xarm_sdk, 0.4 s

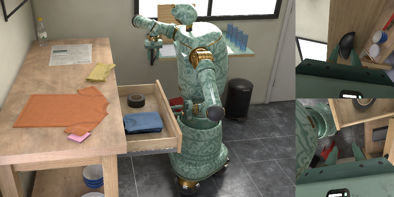R 326 -102 968, 0 0 -100, 100 1 0, 45. L 271 246 769, 100 0 0, 0 0 -100, 33. Base. Camera 678 1769 1737, -15 -86 -49, -99 16 1
right.set_servo_cartesian([326.4, -101.7, 968.3, -179.8, 0.0, 90.4])
right.set_gripper_position(346)
left.set_servo_cartesian([270.7, 245.9, 769.2, -90.0, 0.0, -89.9])
left.set_gripper_position(257)
base.move(0.0, 0.0, 0.0)

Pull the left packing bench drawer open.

right.set_servo_cartesian([326.3, -102.1, 968.3, -179.8, 0.0, 90.3])
left.set_servo_cartesian([256.2, 245.1, 769.9, -90.4, 0.9, -90.0])
left.set_gripper_position(179)
base.move(-0.2, 0.0, 0.0)
